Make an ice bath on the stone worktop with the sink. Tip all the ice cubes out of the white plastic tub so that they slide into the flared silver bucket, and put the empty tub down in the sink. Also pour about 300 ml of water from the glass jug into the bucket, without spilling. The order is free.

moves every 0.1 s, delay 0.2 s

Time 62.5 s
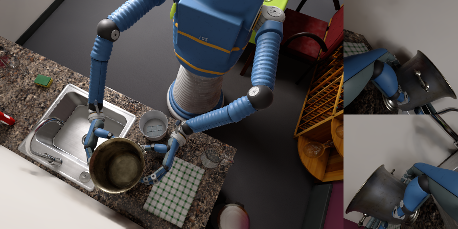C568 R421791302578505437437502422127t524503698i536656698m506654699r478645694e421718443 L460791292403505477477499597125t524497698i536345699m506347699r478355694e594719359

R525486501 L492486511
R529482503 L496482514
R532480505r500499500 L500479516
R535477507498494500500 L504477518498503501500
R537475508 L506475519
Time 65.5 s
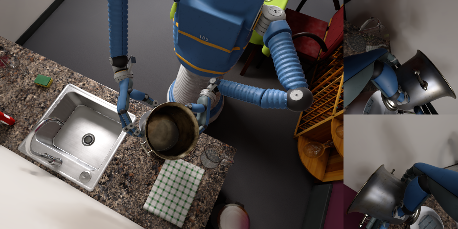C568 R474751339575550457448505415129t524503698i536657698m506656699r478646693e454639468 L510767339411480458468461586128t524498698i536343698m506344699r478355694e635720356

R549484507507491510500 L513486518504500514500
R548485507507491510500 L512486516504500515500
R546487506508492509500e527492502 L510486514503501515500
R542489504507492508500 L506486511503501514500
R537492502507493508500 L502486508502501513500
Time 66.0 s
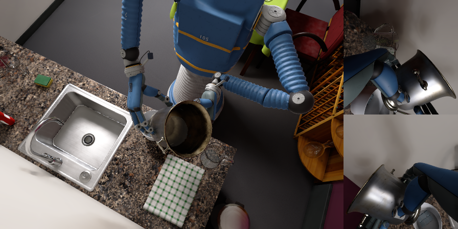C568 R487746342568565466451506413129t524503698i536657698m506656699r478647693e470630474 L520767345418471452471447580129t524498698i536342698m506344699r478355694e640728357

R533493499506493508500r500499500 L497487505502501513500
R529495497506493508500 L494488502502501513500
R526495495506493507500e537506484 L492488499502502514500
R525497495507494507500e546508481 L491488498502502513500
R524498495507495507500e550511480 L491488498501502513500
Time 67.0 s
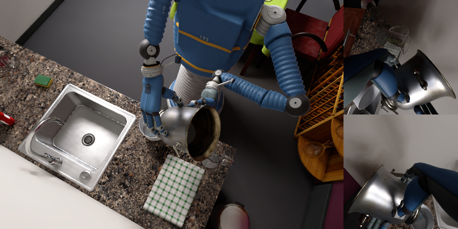C568 R499740337549585481454507411129t524503698i536658698m506657699r478647693e504629473 L525768345430458442484430570129t524497698i536342698m506343699r478355694e641738358

R517503500506496504500e517514483 L489486498499502510500
R515504501505496503500e507511485 L489485498498502508500
L490484498
L490483498497503505500
hold
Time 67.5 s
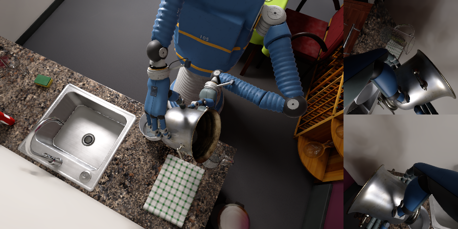C568 R501740335542590486455507411129t524503698i536658698m506657699r478647693e513632472 L525769345434455439489426566129t524497698i536342698m506343699r478355694e639741358

hold
hold
R508506503502496498500 L488484496495501505500e498503500
R506506499501494499500 L485485493493499505500e494510500
R504506495499492499500 L481486488492497506500e490521502
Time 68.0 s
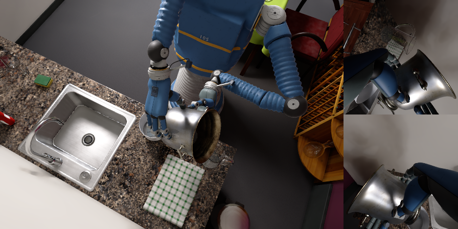C568 R501740335541590486455506411129t525503698i536658698m506657699r478647693e512632472 L525769345434455439490426566129t524497698i536341698m507343699r478355694e640741358

R503506492498490500500 L478487485491495506500e487530504
R502506489497489501500 L477487481490494507500e484534506
R502507487496488501500 L476488479489493507500e482536507
R503507485495487502500 L476488476488492508500e479536508
R503507483495486502500 L476488474487491508500e477537510
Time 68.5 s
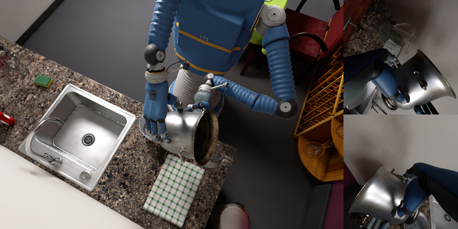C568 R499740330539591484464499407129t525503698i536658698m506657699r478647693e502632469 L520771339442449436485430570129t524497698i536341698m507343699r478355694e634754360

R504507482495485502500 L477488472487491508500e477537512
R505507482495485502500 L478488472487491508500e477536513
R506508483494485502500 L481487471487491507500e478533513
R507508484494486502500 L483486472487491507500e479531514
R508508486495487502500 L485485474487492506500e481528514
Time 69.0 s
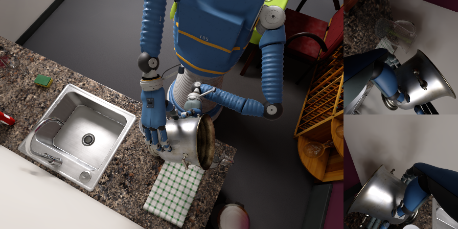C568 R497739320536591480480487403128t525503698i536658698m506657699r478647693e485634464 L515773329456438435478437574129t524497698i536341698m506343699r478355694e625770365

R508508488496488502500 L487485476488494505500e483526514
R508508491497489501500 L489484479489495504500e486520511
R509509494498491501500 L491483483490497504500e488514508
R507508498500493500500 L493482488e491506504
hold
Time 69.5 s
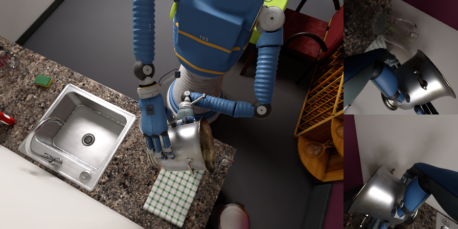C568 R498739312535591476493477403128t525503698i536658698m506656699r478647693e471640460 L513774321467430436471443577129t524497698i536341698m506343699r478355694e618783371

hold
R507508506
hold
hold
hold
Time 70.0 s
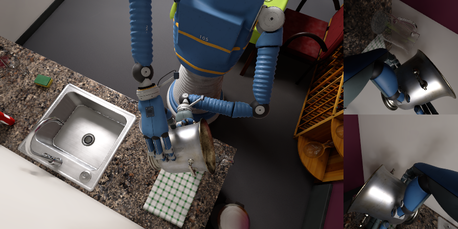C568 R498739311535590475495476403128t526503698i536657698m506656699r478646693e469641459 L513774319469430436470444577129t524497698i536341698m507343699r478355694e618784372

hold
L494480498
hold
hold
hold
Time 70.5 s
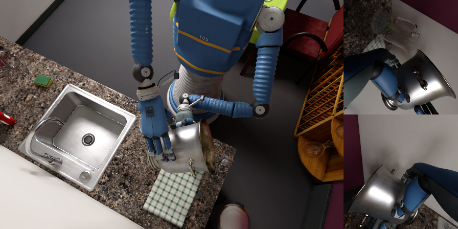C568 R498739311535590475495476403128t526503698i536657698m506656699r478646693e469641459 L513774319468430436470444577129t524497698i536341698m507343699r478355694e618784372

hold
hold
hold
hold
hold
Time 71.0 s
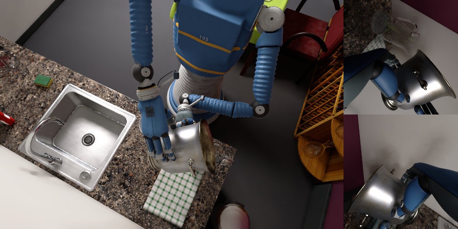C568 R498739311535590475495476403128t526503698i536657698m506656699r478646693e469641459 L513774319468430436470444577129t524497698i536341698m507343699r478355694e618784372

R508507506503497501500 L495480498494502503500
R511507506503497502500 L495480498494502504500
R513506506503497503500 L495480498494502505500
R514506507503497504500 L496480498494502506500
R514505507503497504500 L496479498493502506500
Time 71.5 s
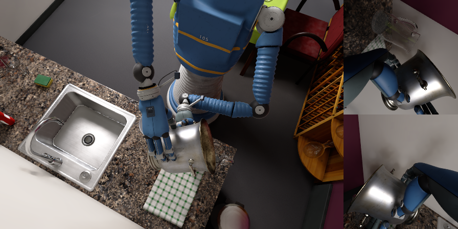C568 R499739311534591475495476403128t526503698i536657698m506656699r478646693e471640459 L513774319470429436471443577129t524497698i536341698m507343699r478355694e617784373

R513505507503497504500 L496479498493502506500
R512505506503498503500 L495478498494502505500
R510506506503498503500 L495478498494502505500
hold
R507507506
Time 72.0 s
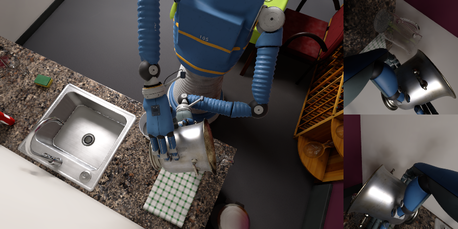C568 R501738312528592475496475403128t525503698i536657698m506656699r478646693e478638460 L513774319474427437474442577129t525497698i537341698m507343699r478355694e616785373

hold
hold
hold
hold
hold
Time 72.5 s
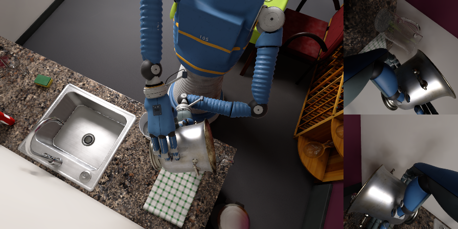C568 R502737312527593475497475403128t525503698i536657698m506656699r478646693e479638460 L513774319475427437475442577129t525497698i537341698m507343699r478355694e616785373

hold
hold
hold
hold
R507507506503497501500 L495478497494502503500
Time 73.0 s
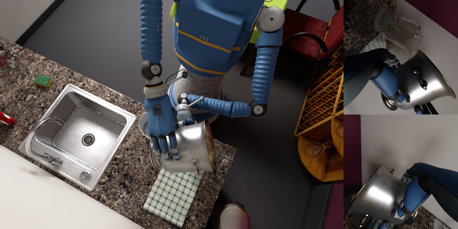C568 R502737312527593475497475403128t525503698i536657698m506656699r478646693e479638460 L513774319475427437475442577129t525497698i537341698m507343699r478355694e616785373

R508505506 L495477497494502504500
R510504506503497502500 L495476498
R510504506503498502500 L495476498494502504500
R508505506503498502500
hold
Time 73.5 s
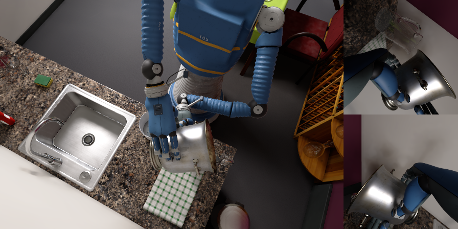C568 R503736312526593475497474403128t525503698i536657698m506656699r478646693e482637461 L513773319476426437476441577129t525497698i537341698m507343699r478355694e615785373

R505508506
hold
hold
L496479498
hold
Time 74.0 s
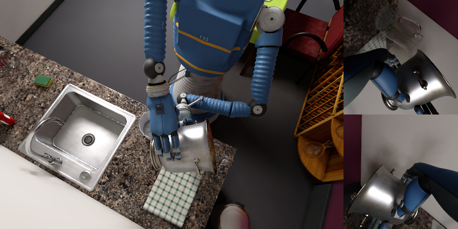C568 R503736312524594474498474403128t525503698i536657698m506656699r478646693e484637461 L513772319477426437477441577129t525497698i537341698m507343699r478355694e615785373

hold
hold
hold
hold
hold
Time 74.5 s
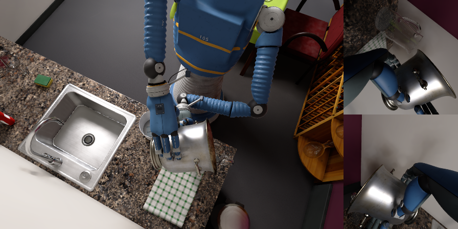C568 R503736312524594475498474403128t525503698i536657698m506656699r478646693e484637461 L513772319477426437477441577130t525497698i537341698m507343699r478355694e615785373

hold
hold
hold
hold
hold
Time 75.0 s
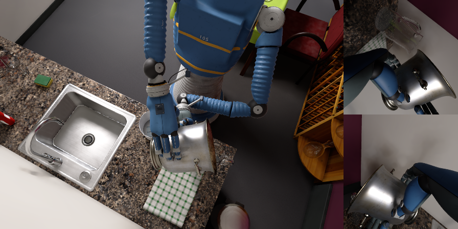C568 R503736312524594475498474403128t525503698i536657698m506656699r478646693e484637461 L513772319477426437477441577130t525497698i537341698m507343699r478355694e615785373

hold
R507507506503498501500 L496478498494501503500
R508505506503498502500 L496477498494501504500
R509504506 L496476498494502505500
R509504506503498502500 L496476497494502505500
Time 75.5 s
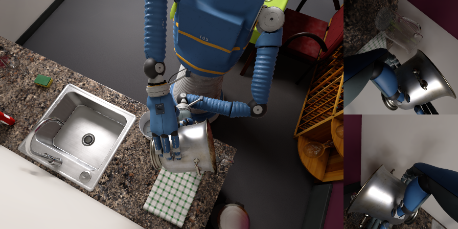C568 R503735312523594474498474403128t525503698i536657698m506656699r478646693e485636461 L513772319478426437477441577129t525497698i537341698m507343699r478355694e615786373

R508505506503498502500 L496477497
hold
hold
L496479498
hold
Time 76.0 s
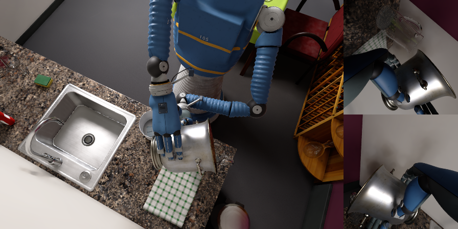C568 R505734312521594474498474403128t526503698i536657698m506656699r478646693e490636462 L513771319480425437479440578129t525497698i537341698m507343699r478355694e614786374

hold
hold
hold
hold
hold
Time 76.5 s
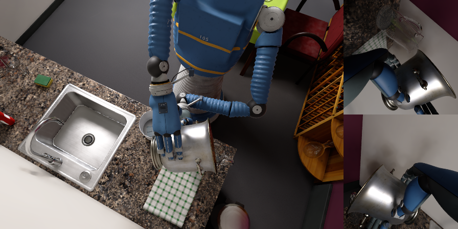C568 R505734312521594474499474403128t526503698i536657698m506656699r478646693e490636462 L513771320480425437479440577129t525497698i537341698m507343699r478355694e614786374

hold
hold
hold
hold
hold
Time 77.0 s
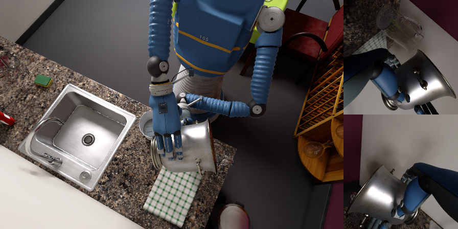C568 R505734312521594474499474403128t526503698i536657698m506656699r478646693e490636462 L513771319480425437479440577129t525497698i537341698m507343699r478355694e614786374

hold
hold
hold
hold
hold
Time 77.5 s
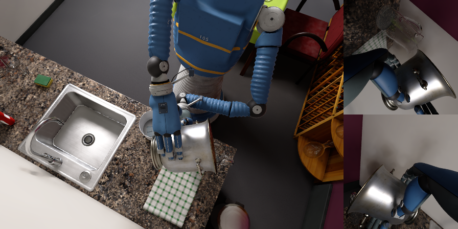C568 R505734312521594474499474403128t526503698i536657698m506656699r478646693e490636462 L513771319480425437479440577129t525497698i537341698m507343699r478355694e614786374

hold
hold
hold
hold
hold
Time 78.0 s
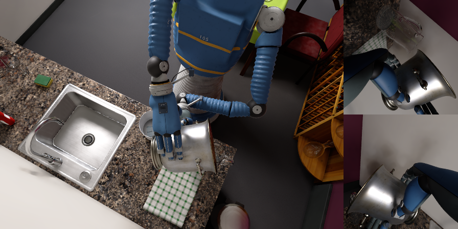C568 R505734312521594474499474403128t526503698i536657698m506656699r478646693e490636462 L513771319480425437479440577129t525497698i537341698m507343699r478355694e614786374

hold
hold
hold
hold
hold
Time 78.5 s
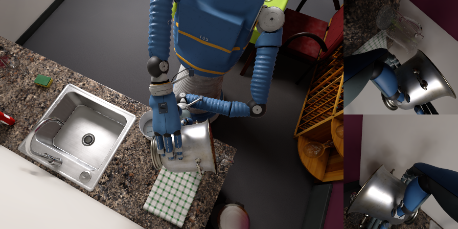C568 R505734312521594474499474403128t526503698i536657698m506656699r478646693e490636462 L513771319480425437479440577129t525497698i537341698m507343699r478355694e614786374

hold
hold
hold
hold
hold
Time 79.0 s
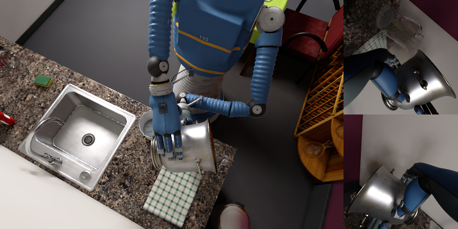C568 R505734312521594474499474403128t526503698i536657698m506656699r478646693e490636462 L513771319480425437479440577129t525497698i537341698m507343699r478355694e614786374

R506507506503498500500 L496478497494501502500
R507506506503498501500 L496477497493501504500
R509504506503498502500 L496475498
R509504506503498503500 L497475498494502504500
L497476498494502504500
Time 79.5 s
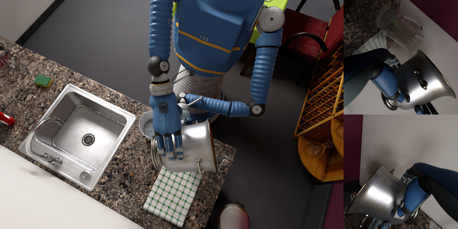C568 R505733312520595474499474404128t525503698i536657698m506656699r478646693e491636462 L513770319482424437479441578130t525497698i537341698m507343699r478355694e613786374

R506507506504498501500 L497478498494502503500
hold
hold
hold
L496479498
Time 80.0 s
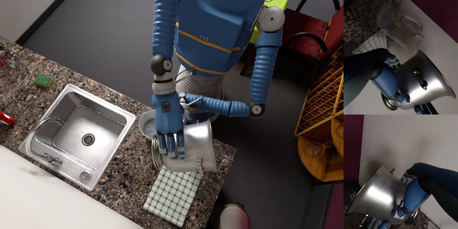C568 R506732312518595474500474403128t526503698i536657698m506656699r478646693e495635463 L514770319483424437481440578130t525497698i537341698m507343699r478355694e613786374

hold
hold
hold
hold
hold
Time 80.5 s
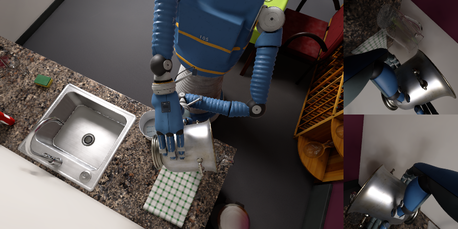C568 R506732312518595474500474403128t526503698i536657698m506656699r478646693e495635463 L513770319483424437481440578130t525497698i537341698m507343699r478355694e613786374

hold
hold
hold
hold
hold
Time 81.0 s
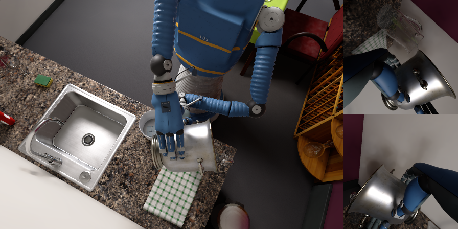C568 R506732312518595474500474403128t526503698i536657698m506656699r478646693e495635463 L513770319483424437481440578130t525497698i537341698m507343699r478355694e613786374

hold
hold
hold
hold
hold
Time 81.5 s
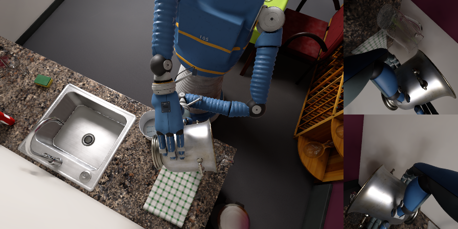C568 R506732312518595474500474403128t526503698i536657698m506656699r478646693e495635463 L513770319483424437481440578130t525497698i537341698m507343699r478355694e613786374

hold
hold
hold
hold
hold
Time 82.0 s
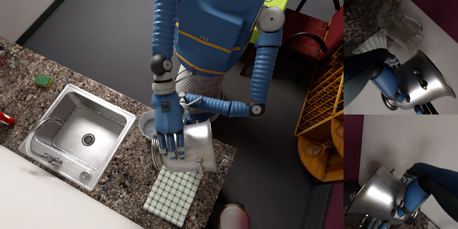C568 R506732312518595474500474403128t526503698i536657698m506656699r478646693e495635463 L513770319483424437481440578130t525497698i537341698m507343699r478355694e613786374

hold
hold
hold
hold
hold
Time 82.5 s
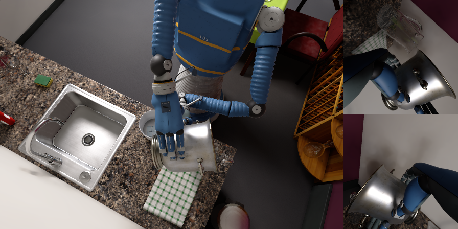C568 R506732312518595474500474403128t526503698i536657698m506656699r478646693e495635463 L513770319483424437481440578130t525497698i537341698m507343699r478355694e613786374

R504510506
hold
hold
hold
hold
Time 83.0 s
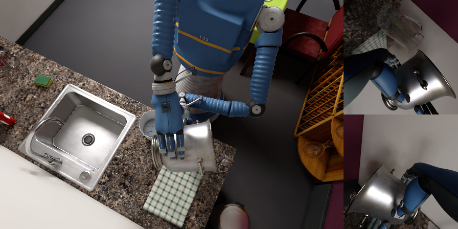C568 R506732312518595474500474403128t526503698i536657698m506656699r478646693e495635463 L513770319483424437481440578130t525497698i537341698m507343699r478355694e613786374

hold
hold
hold
hold
hold
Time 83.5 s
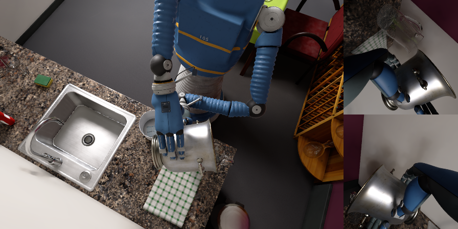C568 R506732312518595474500474403128t526503698i536657698m506656699r478646693e495635463 L513770319483424437481440578130t525497698i537341698m507343699r478355694e613786374

hold
hold
hold
hold
hold
